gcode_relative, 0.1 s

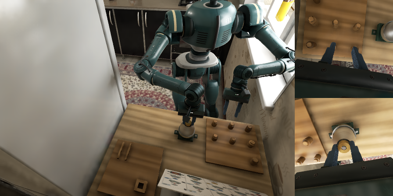R 517 -201 120, 0 0 -100, -27 -96 0, 31. L 491 16 125, 44 -19 -88, -40 -91 -1, 43. Base. Camera 987 -394 820, -68 0 -73, 6 100 -6

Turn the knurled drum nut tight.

T1 G91 G1 X0.0 Y0.0 Z0.0 A-0.1 B-0.2 C-11.4 S20.7
